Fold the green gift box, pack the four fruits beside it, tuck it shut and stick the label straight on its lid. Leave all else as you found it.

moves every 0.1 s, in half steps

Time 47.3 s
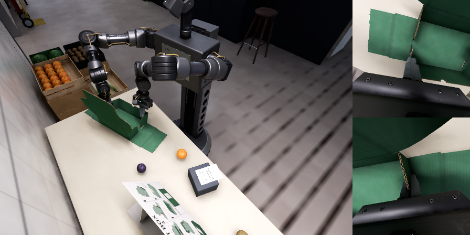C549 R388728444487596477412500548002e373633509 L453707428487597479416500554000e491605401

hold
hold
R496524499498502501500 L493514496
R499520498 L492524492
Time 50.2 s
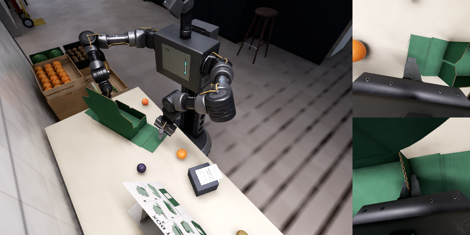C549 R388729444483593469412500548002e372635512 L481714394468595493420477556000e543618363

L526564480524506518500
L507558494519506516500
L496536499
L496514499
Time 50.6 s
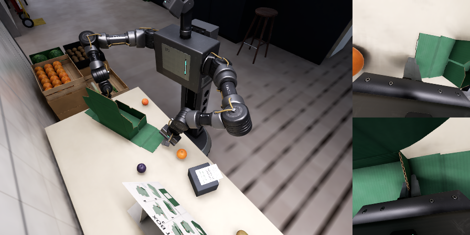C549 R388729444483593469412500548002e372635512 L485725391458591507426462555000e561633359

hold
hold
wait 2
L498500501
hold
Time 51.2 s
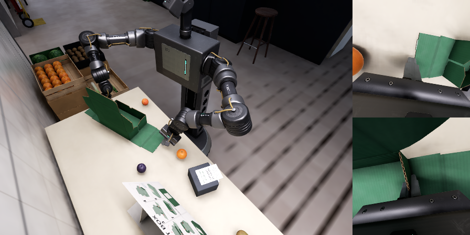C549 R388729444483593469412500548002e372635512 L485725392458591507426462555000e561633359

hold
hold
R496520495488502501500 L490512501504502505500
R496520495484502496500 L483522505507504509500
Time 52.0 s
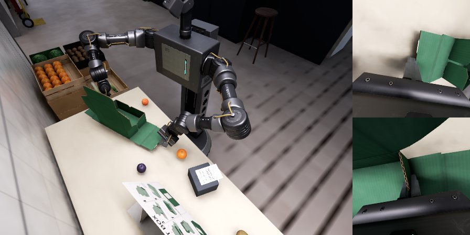C549 R388729444488593466413506548002e371636516 L480727394452587511430454555000e562638359

R496520495493502510500 L477448513494502514500
R496520495493500512500e503508487 L471444516492504517510e501474502
R496520495493500510500 L464446518490504517500
R496520495492500508500 L458452522489504520535
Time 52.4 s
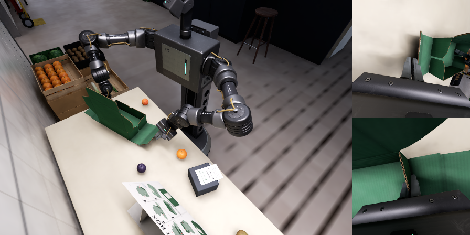C549 R388729444483593469413500548002e372634512 L475715397442581506437450559011e562633359

R496520495491500507500 L451466524493504519500
L445480526497506518536
L439486527501506512500
L432484531505504509514
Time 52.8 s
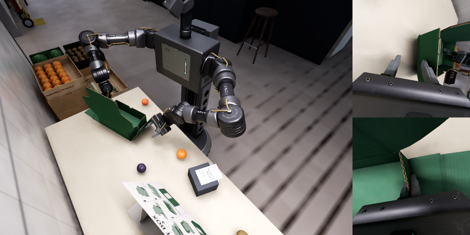C549 R388729444482593469412500548002e372634512 L466711402434575506444445562054e557635359

R495518497493500504500 L423484538505504509500e429496507
R495514497495502504500 L421486543504504507500e420492512
L421492545500500500500e398490520
L424500546496496495500e384476532
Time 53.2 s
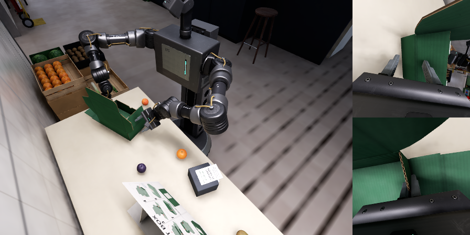C549 R388729444483593469413500549002e372634512 L449708411432572509447442562061e540634361

L433512543492492486500e370464547
L446520536487490477500e361450566
L460528530482488472500
L476536519481486468494
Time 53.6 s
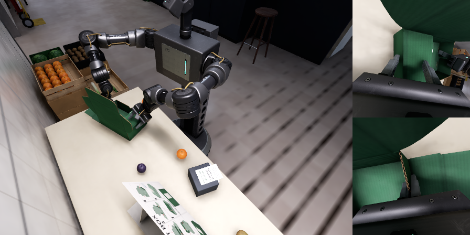C549 R388729444482593469413500549002e372634511 L440712418443582497435457562061e513625373

L490528509481486470500
L497522505482486474500
L501522504485488475500
L500520506487488477500
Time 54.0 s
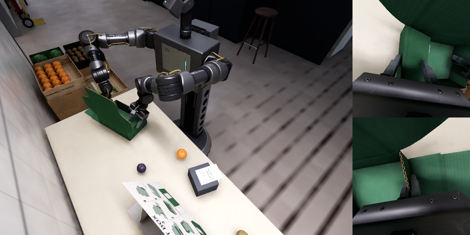C549 R388729444482593469413500549002e372634511 L440715419460590481423478560056e496618388

L500520506487488475500
L502522506489490476487
L507536502497492480500
L504552501504496486493
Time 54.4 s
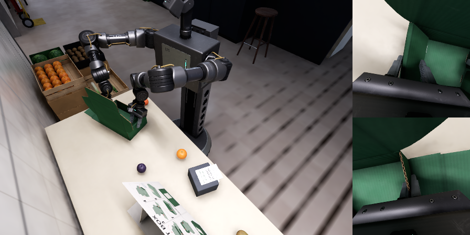C549 R388729444482593469413500549002e372634511 L441719419476593472417495555041e487618399

L504564499507498490500e493540496
L501562498508500492484
L507542494504500493500
L505520496502498493490
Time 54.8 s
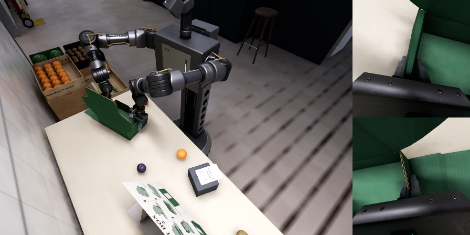C549 R388729444482593469413500550002e372634512 L444727418483595473416500554021e485624400

L508508492500498492490
L508504492498498492490
L506504492498498494491
L501504496499500496494
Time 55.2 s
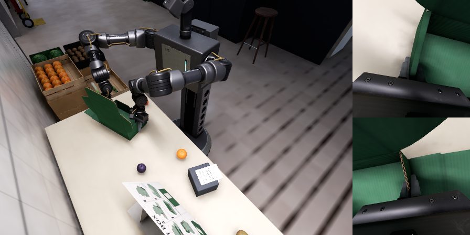C549 R387729444482593469413500550002e372634512 L445727417486595472415503553010e485624400

L499504496499500496495
L499504496499498496495
L499504496498498494495
R501516496495498504510 L501504496498498494509
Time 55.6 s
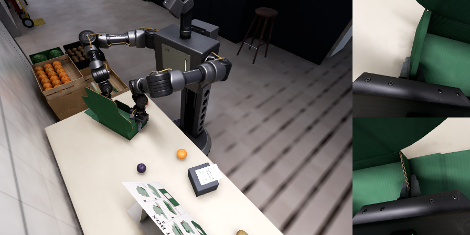C549 R387729444482593469413500550002e372634512 L445727418484595472415501553009e485624399

R501516496498498501500 L501506496
R501516498504498499500 L503510495498496494500
R499514498504498499500 L503514495
L503520497499498496509
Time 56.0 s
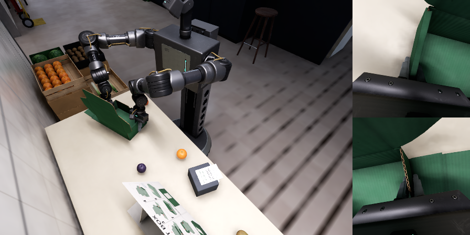C549 R388729444484594472413500549012e373634510 L445728418486595473415502552011e485625399

L503528495
R500512500500500500500 L503534495
L502534493
hold
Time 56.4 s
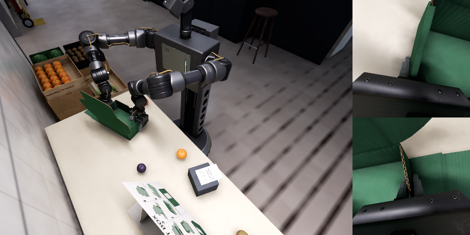C549 R388729444484594471413500549012e373634510 L445729418488596475415503552011e486626399

hold
hold
hold
L499526490490500503506
L499514488490502503500
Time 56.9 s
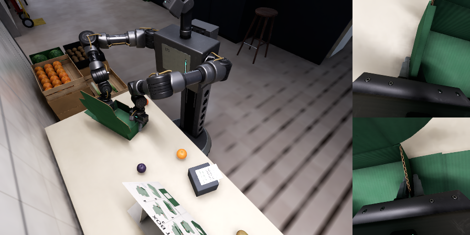C549 R388729444484594471413500549012e373634510 L445729418488596476415502552011e486626398

L498502486490504503500
L498498486490504501506
L499498488
hold
R500512500
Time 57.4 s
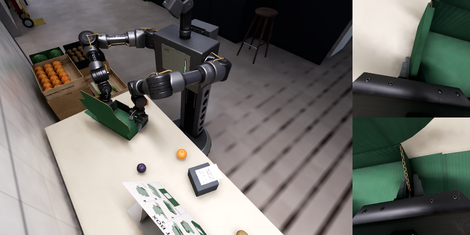C549 R388729444484594472413500549012e373634510 L445729418487596475415503553010e486626398

L502508491492500500500
L502516491490500503500
L502524491
L502532491488500501506
hold
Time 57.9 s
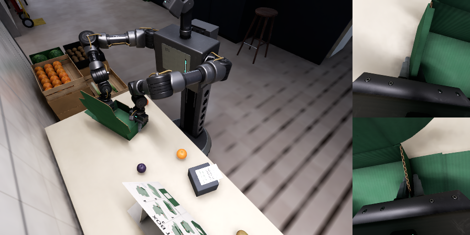C549 R388729444484594471413500549012e373634510 L445729417486596474415502553010e486626398

hold
hold
hold
L502532491
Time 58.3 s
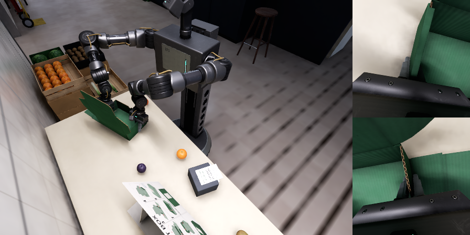C549 R388729444484594471413500549012e373634510 L445729417486596474415502553010e486626398

L502532493490500501508
L502534493488500501500
L503536495488498501500
L503538495
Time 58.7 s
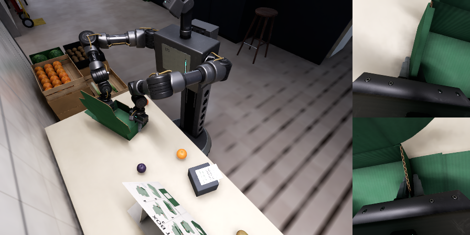C549 R388729444483594471413500549012e373634510 L445729417486596474415502553010e486627398

L503540495
hold
L502540493485498504500
hold
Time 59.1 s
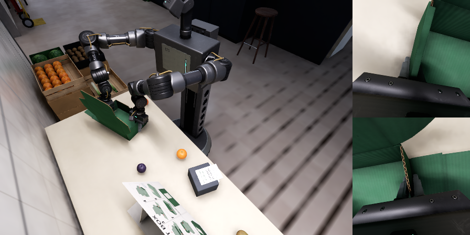C549 R388729444483594471413500549012e373634510 L445729418487596475415502553010e486627398

hold
R496504495493500504500
R495498491486500508497 L502538493
R493498491488500508500
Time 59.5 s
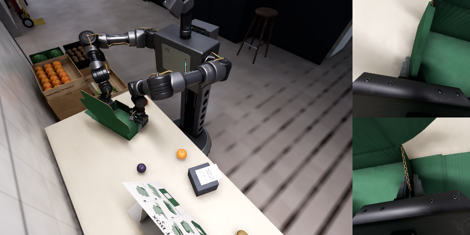C549 R387729443481593468413499549012e372634511 L445729418487596475415502553010e486627398

R496502495493502504496
R497506497496502501497
R499506498498500501500
R499506498498498501497
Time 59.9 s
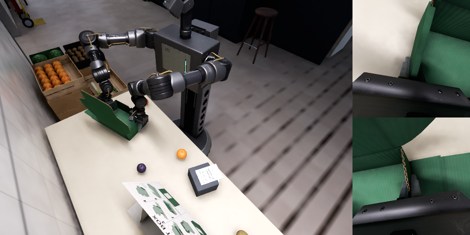C549 R387728443479592466413499550003e372634512 L445729418487596475415502553010e486627398

hold
hold
R501506496498498501505
hold
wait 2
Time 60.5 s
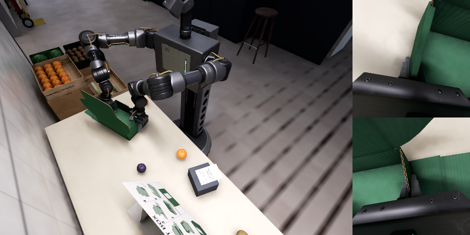C549 R387728443480592466414500550003e372634512 L445729418487596475415502553010e486627398

R501508496
R503512497502498499500
R504518499505498496500
R504524501507498496500
R504526501509496495500
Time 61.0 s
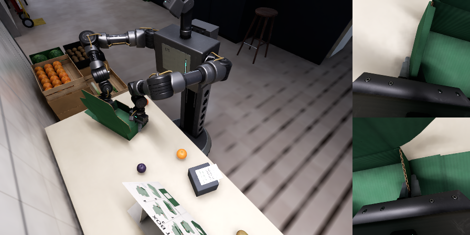C549 R387729444481593468414500551003e372634512 L445729418487596475415502553010e486627398

R504524499
hold
hold
L501526496487500504500
L501514496488500503500
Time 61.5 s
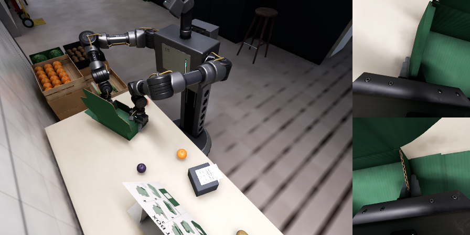C549 R387729444482594470414499550003e372634510 L445729418487596475415502553010e486627398

L499506498491500505500
L498498499493502506510
L498496499495502505500
L495494497
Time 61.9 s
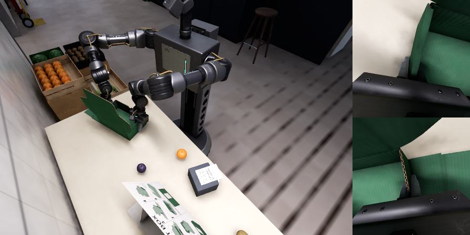C549 R387729444482594470413499550003e372634511 L445729418485596475415500553014e487626397

L497498497497502503500
hold
hold
hold
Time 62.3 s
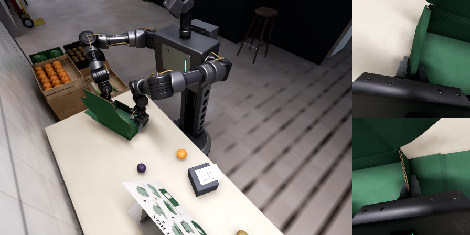C549 R387729444482594470413499550003e372634511 L445728418483595474416500554020e486626398

L498502499
hold
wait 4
L497504497
hold
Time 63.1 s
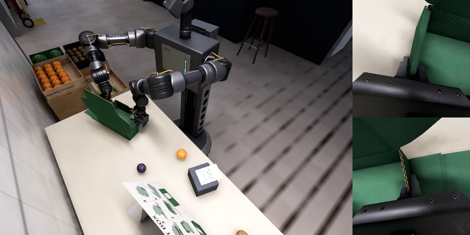C549 R387729444482594470413499550003e372634511 L445728418483595474416500554020e486626398

L499504498
hold
hold
R501520496503498497508 L499504496499498496497
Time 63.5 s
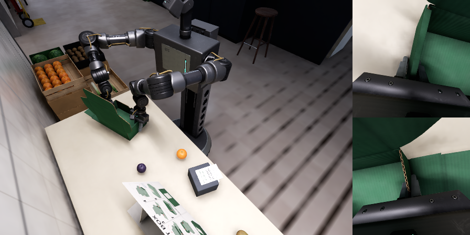C549 R387729444482594470413499550003e372634511 L445728418483595474416500554020e486626398

R501520496507498494500 L501506496496496495500
L501506498496496495500
R501520496505498496500 L501508498497498497497e490498515
L501514496496498499500
